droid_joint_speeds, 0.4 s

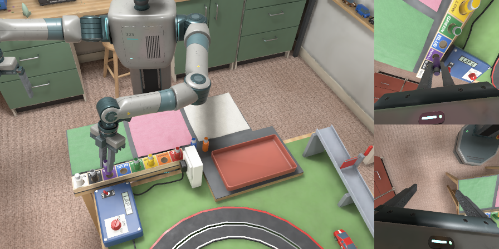R joints 124 77 -96 110 -73 113 -145, 449 -502 232, 0 0 -100, 0 100 0, 128. L joints 91 1 -82 71 80 -85 32, 702 -128 90, 20 -16 -97, 61 79 -1, 25. Torso joints 559. Camera 1424 136 1130, -66 4 -75, 4 100 1

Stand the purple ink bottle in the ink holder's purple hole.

[0.00, 0.00, 0.00, 0.00, 0.00, 0.00, 0.00, 0.00, -0.02, 0.00, 0.00, 0.00, -0.01, 0.01, 0.00, 0.84, 0.000]
